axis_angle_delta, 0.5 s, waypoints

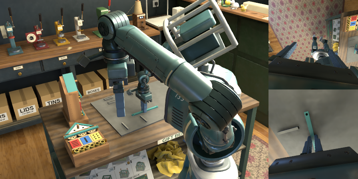R 201 -517 22, 1 2 -100, 42 -91 -1, 11. L 327 228 535, 0 0 -100, 0 -100 0, 110. Base. Camera 319 911 935, -4 -88 -48, -100 8 -5

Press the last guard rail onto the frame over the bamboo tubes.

right position: 0.0 0.0 5.0; gripper: 0.0
left position: 0.0 0.0 0.0
base: 0.0 0.0 0.0
